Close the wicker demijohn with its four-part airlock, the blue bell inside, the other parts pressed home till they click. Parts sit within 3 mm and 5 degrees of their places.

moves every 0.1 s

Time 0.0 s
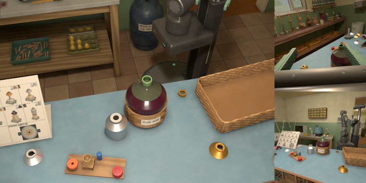C551 R581701528457507410410507543110e546653632

R499500500
B502500500
B509500500
B518499500
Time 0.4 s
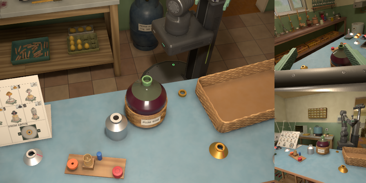C551 R579701527457507410410507543110e544653632

B527499500
B535498500
B543498500
B549498500
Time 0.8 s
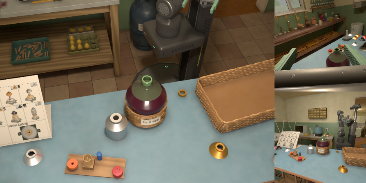C551 R566701523457507410410507543110e531653627

B555498500
B560498500
B564498500
B567497500
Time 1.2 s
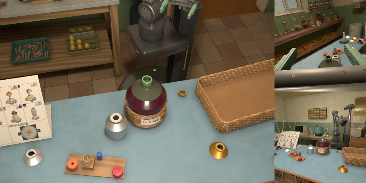C551 R542701513457507410410507543110e507653618

B569497500
B570497501
B570497501
B568497500
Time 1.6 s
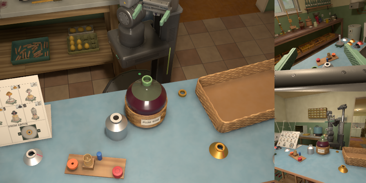C551 R510701502458507410410507543110e478653607

B565498500
B561498500
B556498500
B550498500
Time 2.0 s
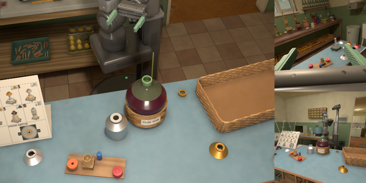C551 R488701493458507410410507543110e453653598

B543498500
B536498500
B528499500
B520499500
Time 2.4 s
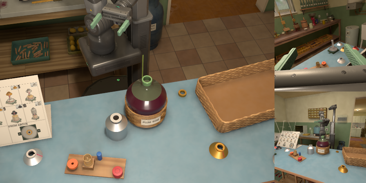C551 R471701487458507410410507543110e437653592

B511499500
hold
hold
hold
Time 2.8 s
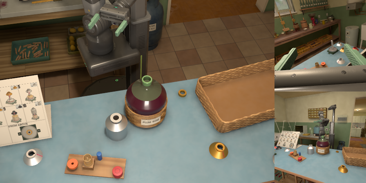C551 R470701487458507410410507543110e435653591

hold
hold
R497503496503501501500
R494507491506503501494
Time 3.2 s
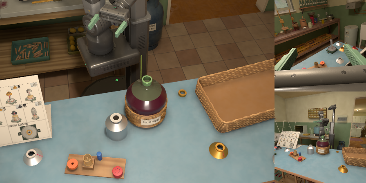C551 R470702486456509410410505544110e435653591

R492512484510505502500
R489517478513506503488
R487520474515507503500
R486522472517507501493
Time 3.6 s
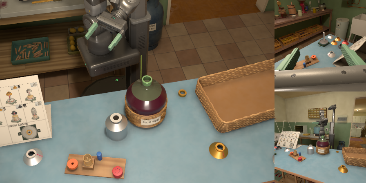C551 R465709476448525419415492552091e444651586

R485524470518506500500
R484525469518505499493
R484527466518504498500
R484528464518503496492
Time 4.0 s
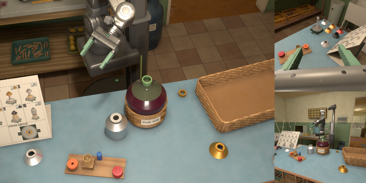C551 R458721461443547432419479554076e454650574

R483530461517501494500
R483531459516499493491
R483532459514498492500
R484533459512497492492
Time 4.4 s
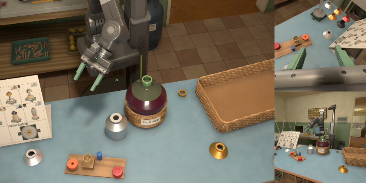C551 R451735443450567445416476548060e461652556

R484533459510495491500
R485533459509494490493
R485533459507494490500
R486534459504493491500
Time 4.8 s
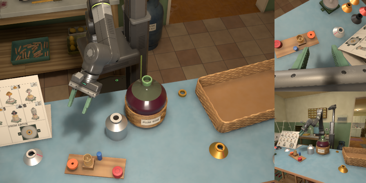C551 R445750425465579451409483538052e462658536

R486535460502492491500
R487536462501492492500
R488537463500492493500
R489536466499492493500
